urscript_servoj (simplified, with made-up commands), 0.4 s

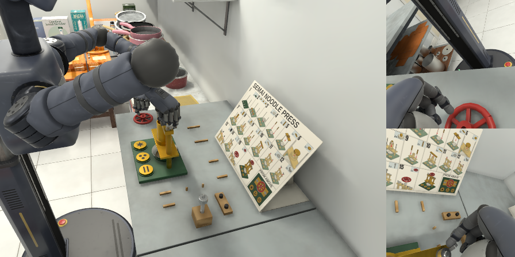R joints 123 24 -112 128 86 -96 141, 417 -116 212, 0 0 -100, 72 -69 0, 13, tips 15 26 124, 15 66 125, 7 44 74, -10 40 66, -21 39 59. L joints 84 59 -103 101 120 -82 -107, 391 257 52, 0 0 -100, 80 61 0, 23, tips 15 -21 124, 15 -73 125, 6 -43 74, -10 -41 66, -21 -39 60. Torso joints 640. Base. Camera 224 -850 726, 29 76 -57, 94 -34 4
right: servoj([2.1409, 0.4259, -1.9501, 2.2396, 1.5086, -1.6727, 2.4668])
right: rq_move(220)
right: set_thumb([0.015, 0.026, 0.124])
right: set_index([0.015, 0.066, 0.125])
right: set_middle([0.007, 0.044, 0.074])
right: set_ring([-0.010, 0.040, 0.066])
right: set_little([-0.021, 0.039, 0.059])
left: servoj([1.4707, 1.0296, -1.7915, 1.7677, 2.1012, -1.4377, -1.8702])
left: rq_move(195)
left: set_thumb([0.015, -0.021, 0.124])
left: set_index([0.015, -0.073, 0.125])
left: set_middle([0.006, -0.043, 0.074])
left: set_ring([-0.010, -0.041, 0.066])
left: set_little([-0.021, -0.039, 0.060])
set_torso([0.640])
set_base([0.000, 0.000, 0.0000])

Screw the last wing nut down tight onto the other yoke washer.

right: servoj([2.1972, 0.6538, -1.9333, 2.3361, 1.3860, -1.5841, 2.0963])
right: rq_move(209)
right: set_thumb([0.031, 0.025, 0.124])
right: set_index([0.012, 0.069, 0.125])
right: set_middle([0.007, 0.044, 0.073])
left: servoj([1.4719, 1.0272, -1.7915, 1.7692, 2.1007, -1.4371, -1.8658])
left: set_middle([0.006, -0.044, 0.074])
left: set_ring([-0.010, -0.040, 0.065])
left: set_little([-0.021, -0.039, 0.059])
set_base([0.000, 0.000, 0.0004])
